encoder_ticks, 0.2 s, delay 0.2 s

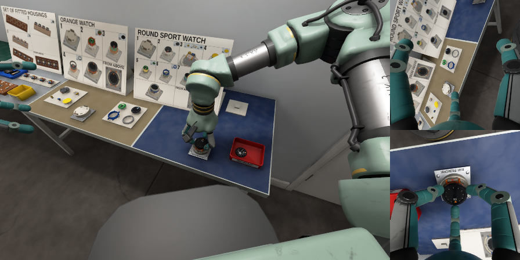R joints 111 24 -118 115 -102 77 -140, 428 -87 51, 0 0 -100, 92 39 0, 44, tips 0 -30 147, 26 15 146, -25 15 147. L joints 131 3 116 103 24 137 51, 459 336 255, 35 -72 -59, -94 -28 -21, 142, tips 0 82 147, 71 -41 147, -71 -41 147. Torso joints 286. Base. Camera 103 -12 497, 64 -10 -76, -16 -99 0
3308,2316,710,3355,891,2926,453,44,0,-30,147,26,15,146,-25,15,147,3538,2077,3371,3220,2325,3610,2628,142,0,82,147,71,-41,147,-71,-41,147,286,0,0,2048

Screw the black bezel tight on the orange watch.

3307,2316,710,3354,891,2926,455,20,0,-23,145,19,11,145,-17,9,144,3538,2077,3371,3220,2325,3611,2629,142,0,82,147,71,-41,147,-71,-41,147,286,0,0,2048
